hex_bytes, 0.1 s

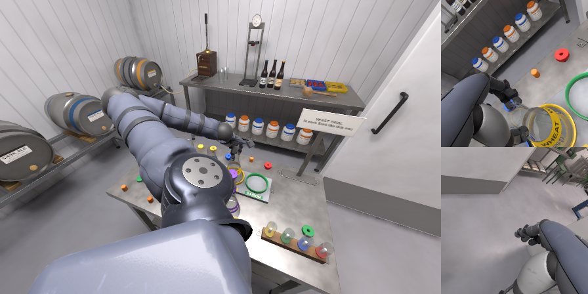R 470 248 -39, 0 100 0, 96 0 27, 96, tips 15 -12 123, 21 106 124, 4 106 125, -13 107 122, -28 104 102. L 73 504 518, 0 100 0, -49 0 -87, 34, tips 15 -23 124, 24 -71 125, 6 -72 125, -10 -43 56, -22 -42 51. Head 75 41. Camera 692, 0 66 75, 100 0 0

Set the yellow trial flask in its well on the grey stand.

8008008008008008000008008008008008008008008008008008008008008008007FF805830800800800CCE7F783C8188037E88018087DC7FE800800800800800800800800
